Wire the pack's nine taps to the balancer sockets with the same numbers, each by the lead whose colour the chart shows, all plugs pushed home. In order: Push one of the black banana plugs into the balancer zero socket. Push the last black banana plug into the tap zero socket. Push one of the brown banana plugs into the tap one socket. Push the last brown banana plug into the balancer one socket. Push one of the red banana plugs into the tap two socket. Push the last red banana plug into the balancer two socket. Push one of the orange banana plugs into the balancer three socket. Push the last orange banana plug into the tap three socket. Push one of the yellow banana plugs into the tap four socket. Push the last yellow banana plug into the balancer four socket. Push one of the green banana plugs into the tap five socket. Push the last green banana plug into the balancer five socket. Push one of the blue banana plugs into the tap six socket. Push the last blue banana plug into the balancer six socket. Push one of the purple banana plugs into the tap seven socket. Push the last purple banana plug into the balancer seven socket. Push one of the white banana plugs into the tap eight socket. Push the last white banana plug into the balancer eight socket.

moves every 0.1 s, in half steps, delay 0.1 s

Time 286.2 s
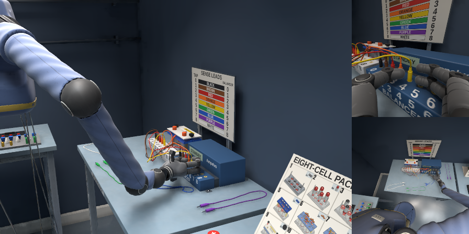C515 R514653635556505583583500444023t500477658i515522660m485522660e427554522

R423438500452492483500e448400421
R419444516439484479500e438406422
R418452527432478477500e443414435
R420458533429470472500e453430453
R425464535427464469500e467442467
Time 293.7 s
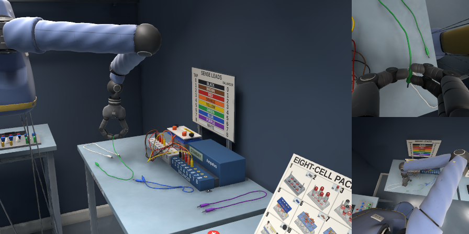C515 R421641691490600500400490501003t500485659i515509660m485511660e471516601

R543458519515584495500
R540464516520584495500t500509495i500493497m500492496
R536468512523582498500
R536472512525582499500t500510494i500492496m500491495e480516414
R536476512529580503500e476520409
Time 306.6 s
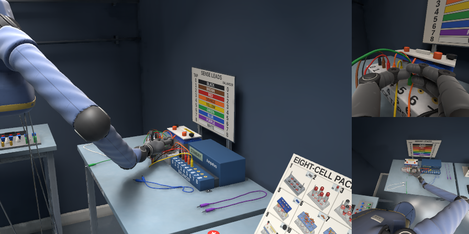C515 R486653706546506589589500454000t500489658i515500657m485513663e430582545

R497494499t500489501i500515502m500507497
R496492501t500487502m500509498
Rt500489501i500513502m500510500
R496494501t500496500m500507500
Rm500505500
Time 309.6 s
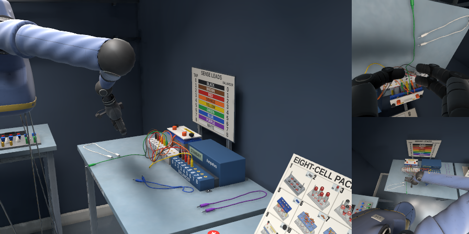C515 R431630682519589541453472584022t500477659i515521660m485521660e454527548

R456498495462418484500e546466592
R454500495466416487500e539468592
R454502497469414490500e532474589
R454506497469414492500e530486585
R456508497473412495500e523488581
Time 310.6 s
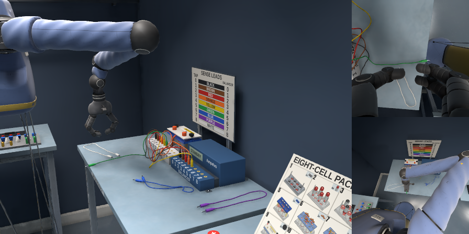C515 R409634678501600506412504453022t500477659i515521660m485521660e470514595

R456520497493410505500
R456524497495410504500
R456532495497412503500e501532533
R458534496501412502500e499530528
R463538498503412501500e499536520
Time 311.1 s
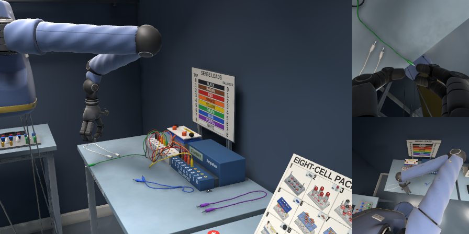C515 R397641676497600498474497403022t500477659i515521660m485521660e472519608

R466542495503414501500e499544509
R473542497503420503500e496542499
R480544497503428503500
R485548499503444501500
R490548501502462499500
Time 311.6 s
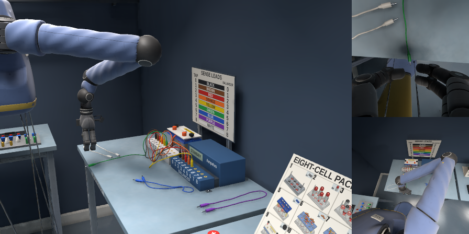C515 R390653675497600498551500414022t500477659i515521660m485521660e470532614

R494532502502480499500
hold
hold
hold
R512510509500502500500
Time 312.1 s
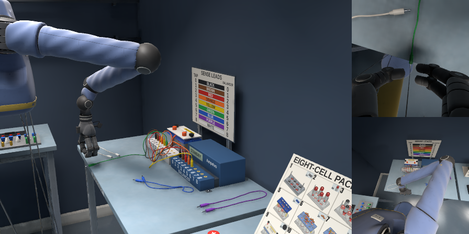C515 R389659675497600498562500421022t500477659i515521660m485521660e470536614

R527526516
R529538517498502501500
R522542515
R512542510e494524489
R504540505e494524489
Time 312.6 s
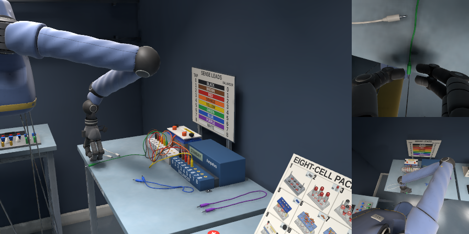C515 R395667678497600497561500421022t500477659i515521660m485521660e469539612

R499530503e496518489
R496518501
R496508499
hold
hold
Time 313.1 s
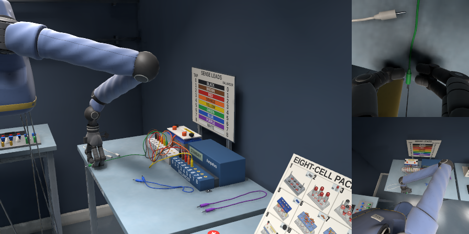C515 R396674679497600497561500421022t500477659i515521659m485521660e468544612

R496494501t500504500i500497501m500496500
R496492501t500505500i500496501m500495500
Ri500495500m500495500
R498496501t500504500i500495500m500495500
Rt500503500i500495500m500495500
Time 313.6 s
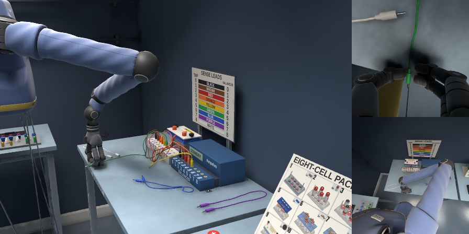C515 R396673679497600498561500421013t500482659i515517660m485517660e468543612

Rt500503500i500495500m500495500
Rt500504500i500495500m500495500
Rt500504500i500495500m500495500
Rt500499500i500495500m500499500
Ri500494499
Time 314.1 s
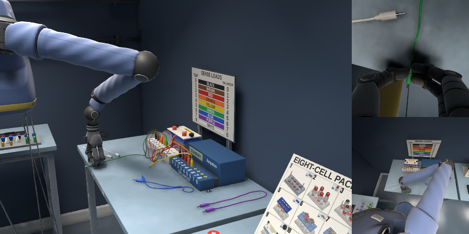C515 R396673679497600498561500421003t500485660i515510661m485511661e468543612

Rt500499499i500494499
Rt500502499i500499499m500498499
Rt500505498i500498498m500496498
hold
hold
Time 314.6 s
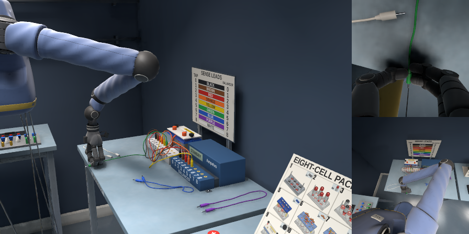C515 R396673679497600498561500421002t500484659i515507660m485511661e468543612

Rt500505498
Rt500505497i500497498
Rt500506497m500495497
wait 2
Rt500507496i500495498m500493497
hold
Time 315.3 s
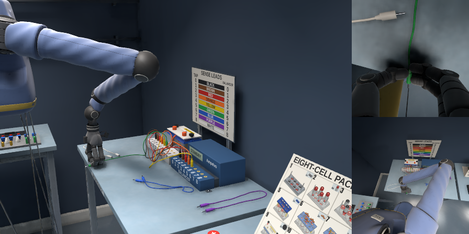C515 R396673679497600498561500421002t500485659i515506660m485511661e468543612

Rt500508495i500495497
Rt500509495i500495497m500492496
hold
Rt500510494i500494496m500491495
hold
Rt500511494i500493496
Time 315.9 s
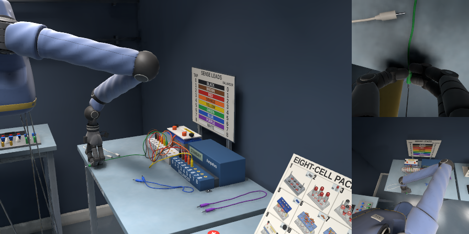C515 R396673679497600498561500421001t500485659i515506660m485511661e468543612

Rt500508495i500497497m500493496
Rt500501498i500505499m500501498
Rt500495500i500512500m500507499
R496500501t500494501i500512501m500508500
Rt500494501i500510501
Rt500498500i500504501
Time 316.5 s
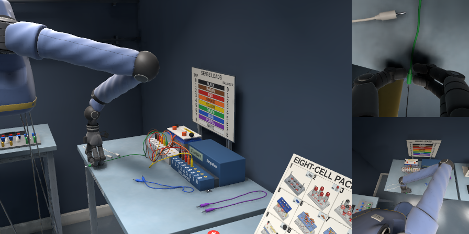C515 R396673679497600498561500421014t500481659i515517660m485517660e468543612

Ri500501500m500501500
hold
R496498499
R495498498
R495498498
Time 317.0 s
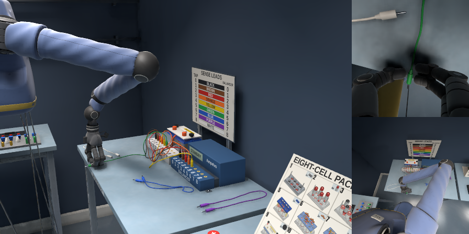C515 R396673679497600498561500421017t500480659i515519660m485519660e468543612

hold
hold
Rt500503500i500497500m500497500
Rt500506500i500495500m500495500
Ri500495500m500495500
Rt500504500i500495500m500495500
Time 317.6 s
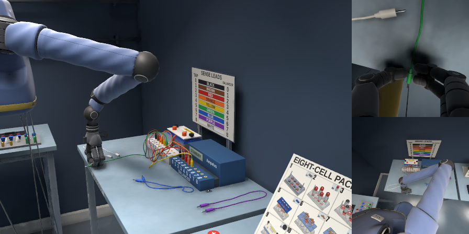C515 R395673678497600498561500421008t500484659i515515660m485515660e468544611

Rt500503500i500495500m500495500
Rt500503500i500495500m500495500
Rt500498500i500494500m500500499
R496498501t500498499i500494499m500501499
Ri500493499
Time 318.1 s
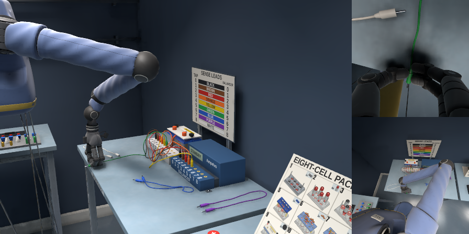C515 R395673678497600498561500421004t500485660i515510661m485512660e468543611

Ri500494499
Rt500505498i500498498m500497499
Ri500499498
hold
Ri500498498
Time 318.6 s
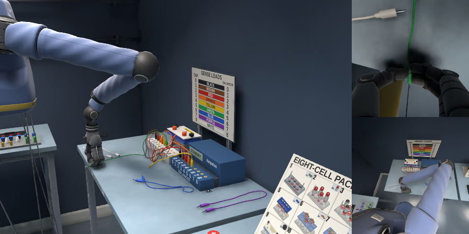C515 R395673679497600498561500421003t500485659i515507660m485513660e468544612

Rt500504498i500497498m500496499
Rt500505498i500496498m500496498
hold
hold
R507468502t500506497i500495497m500494498
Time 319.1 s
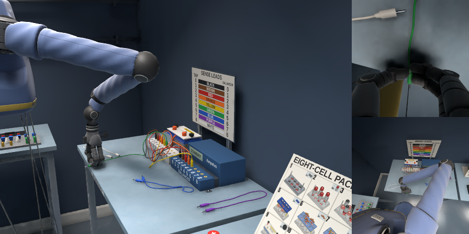C515 R395673678497600498561500421002t500486659i515507660m485513660e468544612

R518438504500506500500
R530424502499530498500t500507496i500494497m500494497
R538426499497556497500i500493496m500493496
R544432493497574497500t500508495e507438453
R546438492497584499500t500509495i500493496
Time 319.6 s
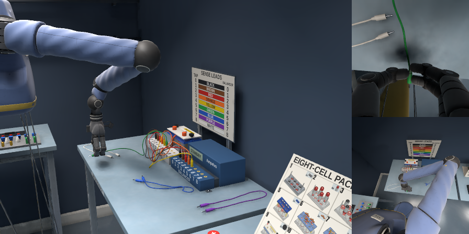C515 R404656678497600498530499405002t500486659i515507660m485512660e470530604

R550444486497588499500i500492496m500492496
R552448484495588498500t500510495
R552454479495588498500t500510494i500491495m500491495e494458436
R555458480497590497500
R555462476497590497500t500511493m500490495
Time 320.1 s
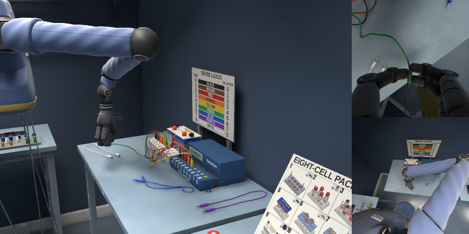C515 R418644673497600498452497412001t500486659i515507661m485512660e469518588

R554464472497590497500
R552468468497590497500t500512493i500490494e483474428
R552472468499590496500t500513492m500489494
R551476469502588495500
R548482468505588496500t500514491i500489493m500488493
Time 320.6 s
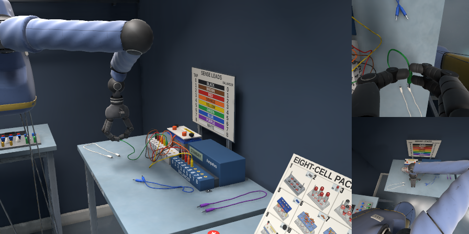C515 R431637666498600499405498468001t500486659i515507661m485512661e466513574

R545484467509590495500e465496408
R544486467513590493500
R542486468515588495500t500515490i500488492m500487493
R540488469520586497500
R537492468523586498500e438508393
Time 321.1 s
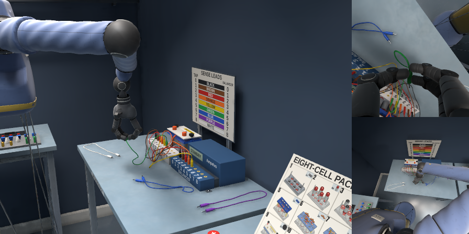C515 R445633656506599511415499553001t500486659i515507660m485512661e453514546

R537494466525586499500
R538494469529586503500
R537496468533584503500
R537496468536582506500
R535496468539580509500e405510402
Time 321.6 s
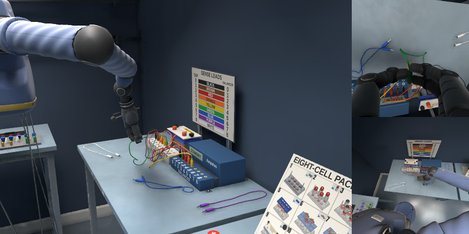C515 R455632648517595526469480593001t500486659i515507660m485512661e440517526

R535498468543578512500e404504409
R536500470545578514500
R537502468548576517500
R537504468552572520500
R537504468554568521500
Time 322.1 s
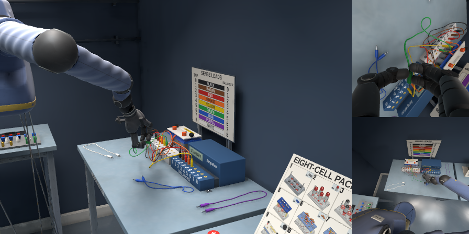C515 R466632640530584545538447575001t500486659i515507660m485512661e418519505

R538506469557566524500
R540506469561562527500
R540508469563558528500
R544512467568554529500
R551514469571548528500
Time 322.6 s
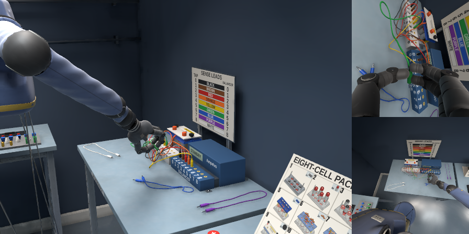C515 R477634632542565563580440508001t500486659i515507660m485512661e402519494

R559518468575540524500
R566522470578532521500e543546531
R575526473580526520500e568566552
R584528480580520520500
R588530496568514518500
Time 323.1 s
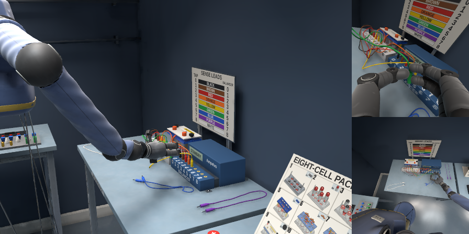C515 R496639624553527580584476452001t500486659i515506660m485512660e408527499

R591530512553508513500
R587522524532506506500e561582576
R572514529
R543504525
R513500512
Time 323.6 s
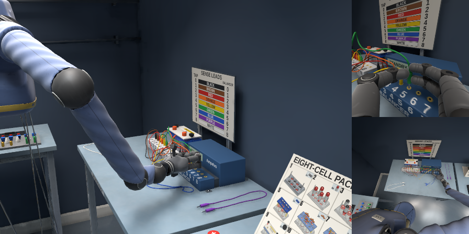C515 R518645627556505583583501444001t500486659i515506660m485512660e424546516

hold
hold
hold
hold
hold
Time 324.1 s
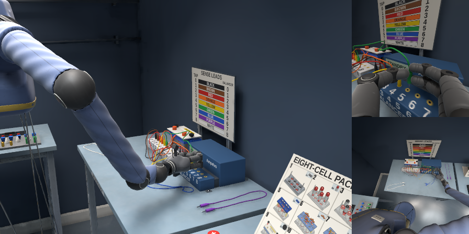C515 R519645628557505582582500443001t500486659i515506660m485512660e425547517

R497496503
R497496503
hold
hold
R497502503
R496510506
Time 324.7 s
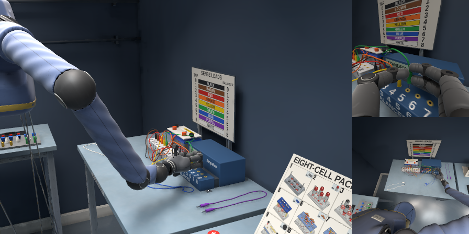C515 R519645628557505582582500443001t500486659i515506660m485512660e425548518

R496512508
R501510508
R503506509
R501506508
R500504506
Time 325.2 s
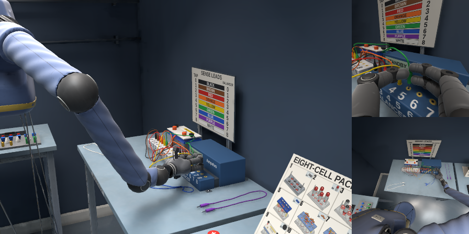C515 R520648630557505582582500443001t500486659i515506660m485512660e426550520

R502504506
R503502508
R501504508
R500504506
R499506503
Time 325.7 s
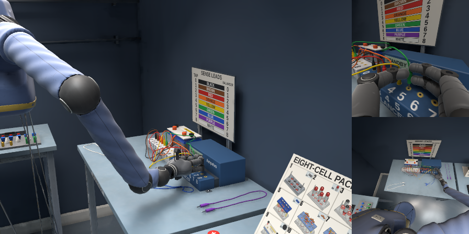C515 R521650632557505582582500443001t500486659i515506660m485512660e427552521

hold
hold
hold
R494502500
R491508499t500516490i500487493m500486493
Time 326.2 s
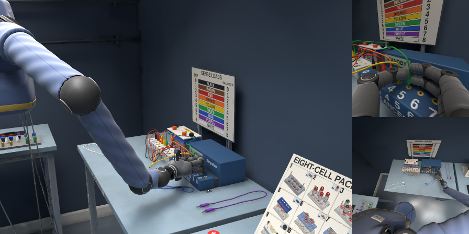C515 R521651631557505582582500443000t500486659i515506660m485512660e427553522

R493512498
R496514499
R496514501
R496516499t500517489i500487492
R496522499e509518518
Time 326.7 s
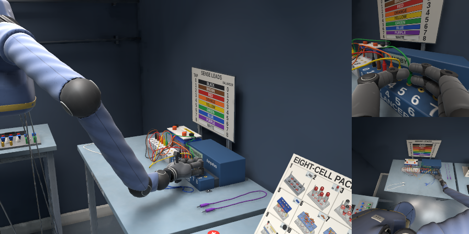C515 R520653631557505582582500443000t500486660i515506661m485512661e427555523

R496522501
R494520502
hold
hold
R494514500
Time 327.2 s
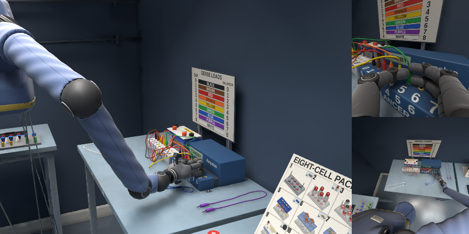C515 R520654631557504582582500443000t500486660i515506661m485512661e428556525

R494508500
R494504500t500511492i500493494m500491494
R494502500t500500496i500506498m500502497
R494498500t500492500i500515500m500509499
R494496500t500490501i500516500m500510500
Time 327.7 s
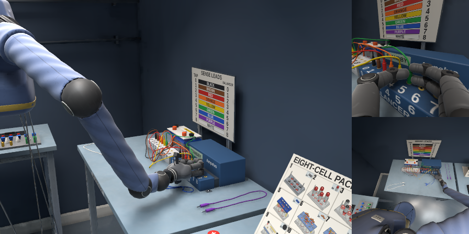C515 R520654631557505582582500443003t500486658i515508659m485513659e428555524

Rt500491501i500515501m500509501
Ri500506500m500504500
Rt500499499i500501500m500501500
hold
Rt500501500
hold
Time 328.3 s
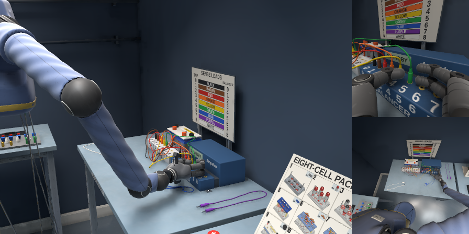C515 R520654631557505582582500443023t500477658i515522660m485522660e428555523

R497496499
hold
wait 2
R480482480
R462466458497498497500
R446448451480496490500
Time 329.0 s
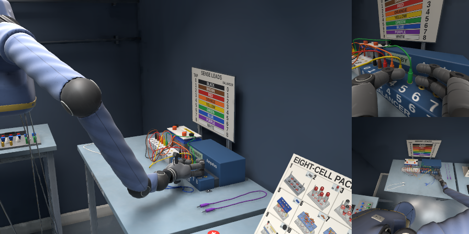C515 R519653630557505582582500443023t500477659i515522660m485522660e427554522

R440438462459492481500
R437438474442488474500
R440448486434482470500
R445456494432474465500
R453464498431466461500
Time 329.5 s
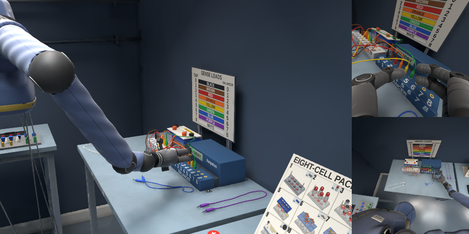C515 R504641620554526580583466455023t500477659i515522660m485522660e413530502

R457470498431462457500
R460474500433458456500
R458476502438452456500
R461478503438448456500
R462480505440446458500
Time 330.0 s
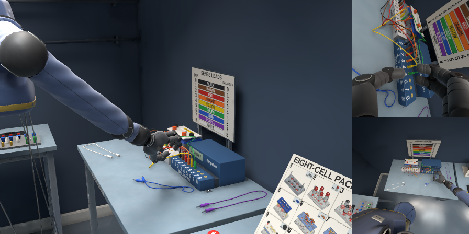C515 R492634620543555572561424522023t500477659i515522660m485522660e398518492

R462484505443444459500
R463486505446440462500
R464488506449438463500
R465490508449434465500
R463494509452432466500
